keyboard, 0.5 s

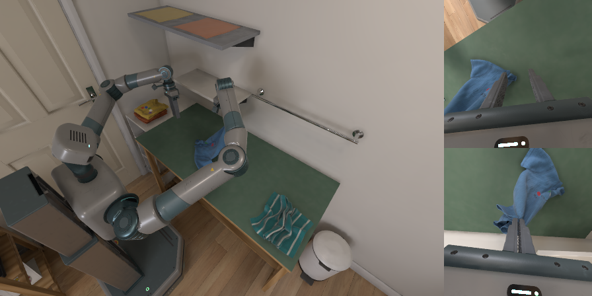R 42 689 834, 9 97 24, -74 -9 66, 3. L -278 776 1011, 11 97 -23, -54 25 80, 51. Base. Camera 995, 1 73 68, 100 -2 0

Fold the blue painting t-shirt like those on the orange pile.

R> d10 r3 w1 l1 x2 L> d3 r1 s1
